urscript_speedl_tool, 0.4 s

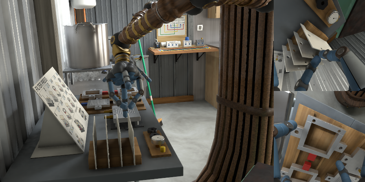R -82 400 1731, 0 100 0, -25 0 -97, 150, tips 0 -85 179, 146 0 157, 0 85 179, -145 0 159. L -50 324 1021, 8 79 -61, 99 0 13, 0, tips 0 12 175, 144 0 159, 0 -8 174, -144 0 159. Base. Camera 484, -1 25 97, 100 4 0

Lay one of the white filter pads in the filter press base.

speedl(in_tool([0.003, -0.002, -0.003, 0.00, 0.00, 0.00]), a=5) # right
rq_move(60) # right
set_thumb([0.000, 0.000, 0.000]) # right
set_index([0.000, 0.000, 0.000]) # right
set_middle([0.000, 0.000, 0.000]) # right
set_ring([0.000, 0.000, 0.000]) # right
speedl(in_tool([0.000, 0.003, 0.000, 0.00, 0.00, 0.00]), a=5) # left
rq_move(238) # left
set_thumb([0.000, -0.005, 0.000]) # left
set_index([0.001, 0.000, -0.002]) # left
set_middle([0.000, 0.000, 0.001]) # left
set_ring([-0.001, 0.000, -0.002]) # left
set_base([0.000, 0.000, 0.000])
